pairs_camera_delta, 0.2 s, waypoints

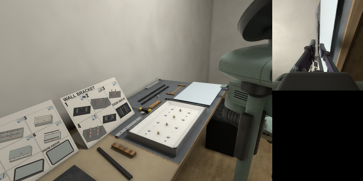R 685 -20 1258, -78 -4 63, 18 95 27, 14. Base. Camera 548, -9 -94 -34

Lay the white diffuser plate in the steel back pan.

position x=+3 y=+24 z=+9 rotation rx=+0.0 ry=+0.1 rz=+0.0
